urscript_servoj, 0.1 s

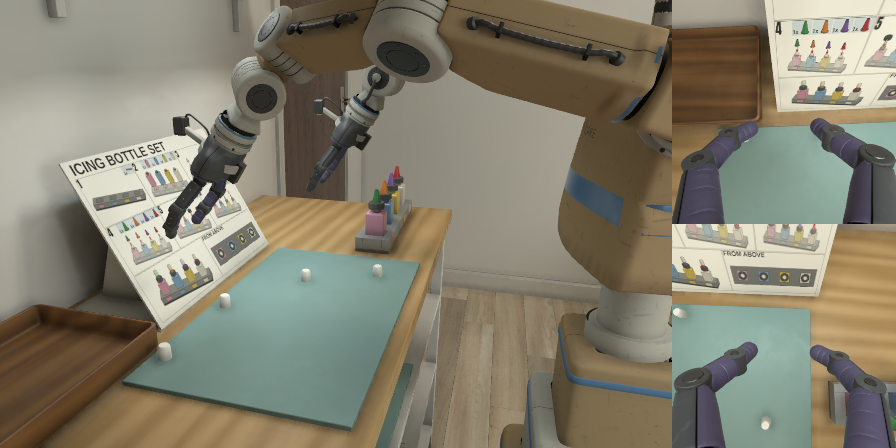R joints 124 3 -129 87 -52 2 -96, 562 -124 185, 54 -1 -84, -1 -100 0, 51, tips 0 -34 146, 0 34 147. L joints 111 4 -124 49 -53 10 -128, 663 193 184, 54 0 -84, 0 -100 0, 51, tips 0 34 146, 0 -34 146. Torso joints 464. Base. Camera 225 855 425, 28 -91 -30, -96 -29 0
servoj([2.1718, 0.0608, -2.2431, 1.5158, -0.9034, 0.0266, -1.6715]) # right
rq_move(151) # right
set_thumb([0.000, -0.034, 0.146]) # right
set_index([0.000, 0.034, 0.147]) # right
servoj([1.9290, 0.0778, -2.1673, 0.8560, -0.9306, 0.1804, -2.2288]) # left
rq_move(151) # left
set_thumb([0.000, 0.034, 0.146]) # left
set_index([0.000, -0.034, 0.146]) # left
set_torso([0.464])
set_base([0.000, 0.000, 0.0000])

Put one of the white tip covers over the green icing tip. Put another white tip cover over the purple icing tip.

servoj([2.1721, 0.0640, -2.2428, 1.5183, -0.9016, 0.0255, -1.6717]) # right
rq_move(150) # right
servoj([1.9293, 0.0758, -2.1677, 0.8552, -0.9320, 0.1802, -2.2281]) # left
rq_move(149) # left
set_thumb([0.000, 0.035, 0.146]) # left
set_index([0.000, -0.035, 0.146]) # left
set_base([-0.001, 0.042, -0.0028])
